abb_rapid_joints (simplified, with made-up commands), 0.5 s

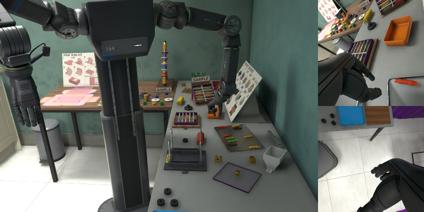R joints -43 129 21 99 119 -68 12, 421 -359 445, -70 -12 -71, 70 12 -71, 81, tips 13 -10 103, 18 89 104, 3 90 105, -11 90 102, -24 88 86. L joints 41 80 -123 91 -88 39 24, 63 488 99, 6 8 -99, 96 27 8, 9, tips 13 -24 105, 13 -55 106, 5 -37 62, -8 -34 55, -18 -33 50. Torso joints 902. Base. Camera 1219 -265 716, -87 32 -37, 36 93 -6
T_ROB_R: MoveAbsJ [-42.5,129.4,20.8,99.0,119.1,-67.8,12.3], v10, fine, tool0;
T_ROB_R: g_MoveTo 80.6;
T_ROB_R: Set_thumb [12.5,-10.4,103.3];
T_ROB_R: Set_index [17.8,89.0,104.3];
T_ROB_R: Set_middle [3.3,89.6,105.3];
T_ROB_R: Set_ring [-10.5,89.9,102.2];
T_ROB_R: Set_little [-23.7,87.9,85.8];
T_ROB_L: MoveAbsJ [40.6,79.7,-123.0,91.2,-87.8,38.9,24.2], v10, fine, tool0;
T_ROB_L: g_MoveTo 8.9;
T_ROB_L: Set_thumb [13.0,-24.3,104.9];
T_ROB_L: Set_index [12.8,-55.0,105.6];
T_ROB_L: Set_middle [5.0,-36.6,62.0];
T_ROB_L: Set_ring [-8.2,-34.3,55.1];
T_ROB_L: Set_little [-17.6,-33.1,50.2];
Set_torso [901.7];
Set_base [0.0,0.0,0.0];

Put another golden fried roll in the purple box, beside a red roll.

T_ROB_R: MoveAbsJ [-42.4,129.4,20.8,99.1,119.1,-67.8,12.4], v10, fine, tool0;
T_ROB_L: MoveAbsJ [47.9,68.8,-120.3,79.8,-101.6,56.8,22.4], v300, fine, tool0;
T_ROB_L: g_MoveTo 9.2;
T_ROB_L: Set_thumb [12.9,-24.4,104.9];
T_ROB_L: Set_index [12.6,-54.9,105.6];
T_ROB_L: Set_middle [4.9,-36.7,62.0];
T_ROB_L: Set_little [-17.3,-33.1,50.4];
